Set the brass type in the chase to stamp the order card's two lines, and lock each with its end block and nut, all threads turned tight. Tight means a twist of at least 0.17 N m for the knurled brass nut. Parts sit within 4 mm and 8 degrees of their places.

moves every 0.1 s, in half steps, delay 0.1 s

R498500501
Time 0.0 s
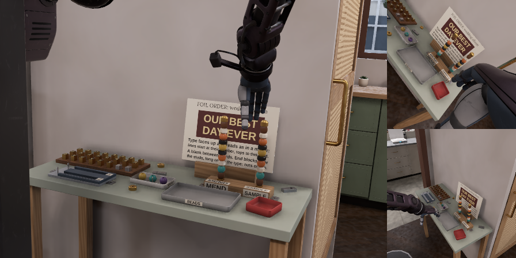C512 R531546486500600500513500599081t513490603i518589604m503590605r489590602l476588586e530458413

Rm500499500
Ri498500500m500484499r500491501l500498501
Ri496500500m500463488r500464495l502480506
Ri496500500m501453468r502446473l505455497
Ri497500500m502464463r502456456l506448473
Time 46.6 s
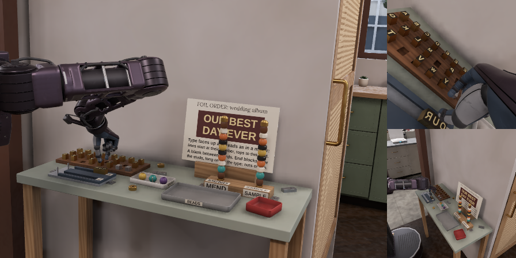C512 R436601593500600500538500592013t513522604i512557605m506536558r492534551l482533545e474529530

R539522538m500500502
R518520518r500500503
R506508508l500500501
Rm499501501l500500501
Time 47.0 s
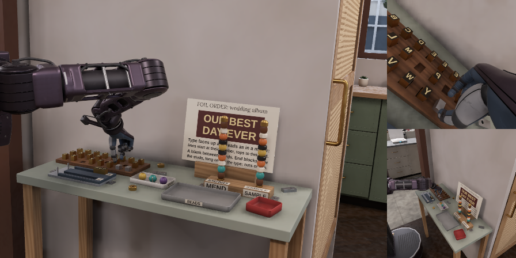C512 R445604601500600499539501592013t513521604i512558605m506536561r492534554l482533549e474531531

Rm499501501l500500501
hold
Rm500500501
R496502499
R494512498
R494522498e496512505
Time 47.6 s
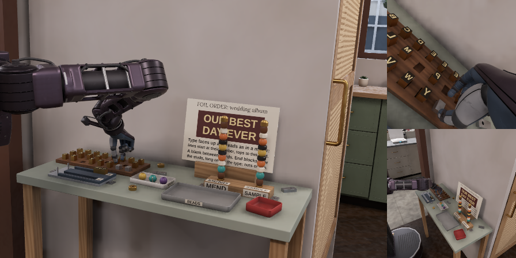C512 R445604601500600500539500592013t513521604i512558605m505536562r492534555l482533550e474531531

R496526499500502500500e496514507
R497522497e499512504
R499514498e499508502
hold
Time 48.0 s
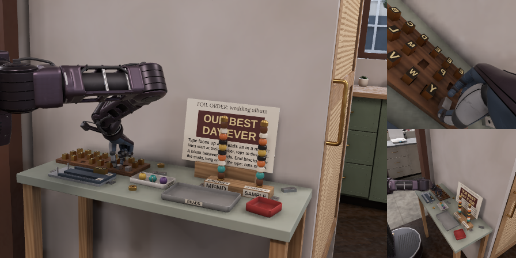C512 R445608601500600500539500592013t513521604i512558605m505536562r492534555l482533550e473534532

hold
hold
Rt500504500i500497500
hold
Ri500497500
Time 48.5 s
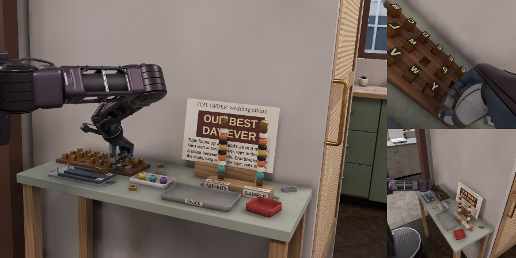C512 R445609601500600500539500592011t513523604i513557605m505536562r492534555l482533550e473534532

Rt500503500i500497500
Rt500500501
Rt500505499i501494499m500500499
Rt501512496i502488496m500500498r500500498l500500498
Rt502517494i503484494m500500497l501500498
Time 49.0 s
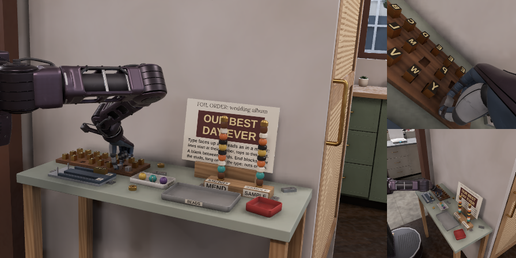C512 R445609601500600500539500592007t513526604i513554605m505536562r492534555l482533550e473534532

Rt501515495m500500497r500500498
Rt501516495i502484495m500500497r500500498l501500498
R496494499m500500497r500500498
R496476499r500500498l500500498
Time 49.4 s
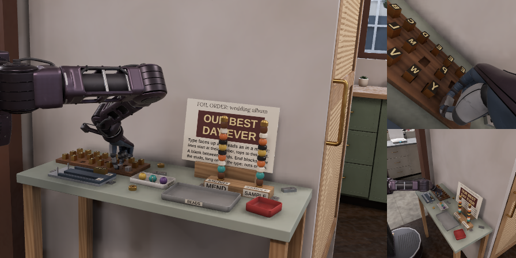C512 R445609601500600500539500592005t513527604i513553605m505536558r492534552l483533547e473534532

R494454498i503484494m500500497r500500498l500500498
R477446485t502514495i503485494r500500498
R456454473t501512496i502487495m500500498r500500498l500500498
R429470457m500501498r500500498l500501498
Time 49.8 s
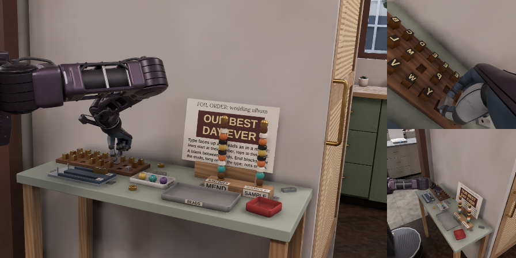C512 R442601599500600500539500592005t513527604i514552605m505536555r492534550l482533545e474530531

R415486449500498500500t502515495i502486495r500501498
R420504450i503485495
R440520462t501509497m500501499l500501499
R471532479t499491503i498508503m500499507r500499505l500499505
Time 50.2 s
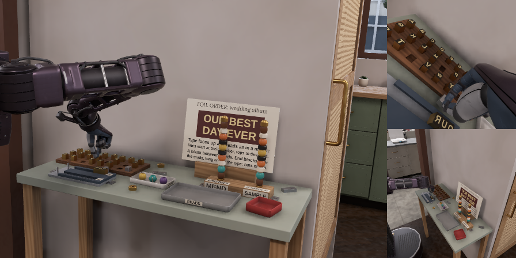C512 R428600590500600500539500592000t514535602i515544602m505537553r492535548l482534543e472529534

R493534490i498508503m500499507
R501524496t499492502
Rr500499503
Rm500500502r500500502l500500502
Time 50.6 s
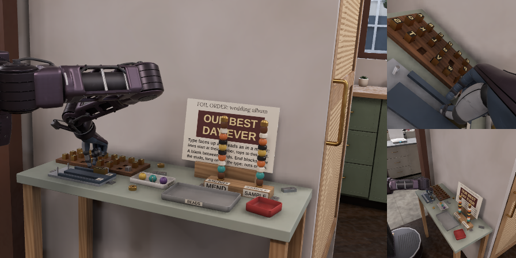C512 R426605588500600500539500592004t512527604i513551605m505536560r492534553l482533548e471533535

hold
Rm500500502r500501501
R498490499t500493500i499507500
R498474499
R498464501500512500500t500494500e488452511
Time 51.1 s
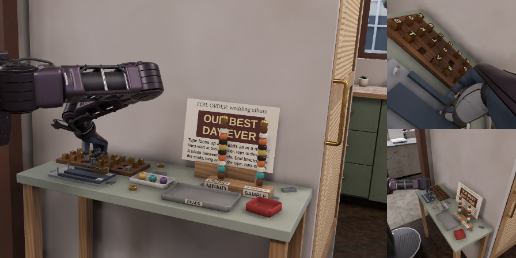C512 R426604588500600500539500592009t512524604i513555605m505536562r492534555l482533550e471533535

R501470504500534500500i500503500e466438532
R506482510498560499500e442432552
R511494513498580499500e425438560
R516496517499590498500e412438562
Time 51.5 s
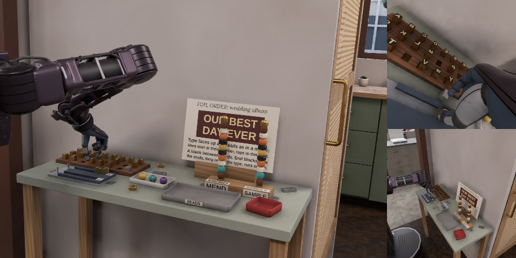C512 R427599590499600500562501578015t512520604i513559605m505536562r492534555l482533550e466523540

R518500518501594498500e405448558
R517502519501596498500e409464551
R517504519501596498500e426492541
R517506519499596498500e445518534
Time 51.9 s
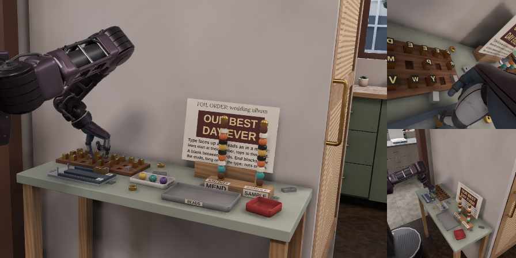C512 R431600593500600500596500527016t512520604i513559605m505536562r492534555l482533550e449513551

R516510517498596499500e448524531
R511512513500590500500e444520530
R506512510500580500500e443514525
R501508504500558500500e455510519
